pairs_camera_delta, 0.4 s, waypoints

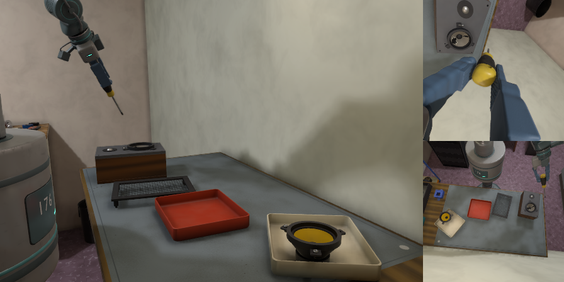R -346 -206 1074, 18 61 78, -40 -67 62, 30. Base. Camera 1140, -2 -98 -19

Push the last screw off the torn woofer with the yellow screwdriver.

position x=+13 y=+4 z=+36 rotation rx=-15.7 ry=-8.4 rz=+11.3 grip=-30 | base forward=+0 left=+0 turn_left=+0.0
